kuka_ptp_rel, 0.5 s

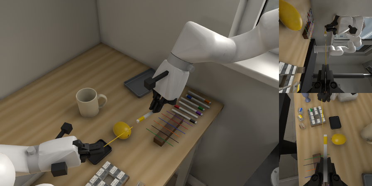R joints -14 0 31 127 39 49 -96, 496 -107 937, 2 50 -87, 100 -4 0, 9. L joints -4 44 -1 95 63 112 -54, 501 136 914, -49 -87 0, 0 0 100, 1. Camera 146 289 1511, 53 -48 -70, -66 -75 2

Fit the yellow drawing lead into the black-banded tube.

R: PTP_REL {A1 2.24, A2 -4.27, A3 4.19, A4 9.15, A5 0.72, A6 -22.94, A7 34.48}
R: GRIP(0.0)
L: GRIP(0.0)
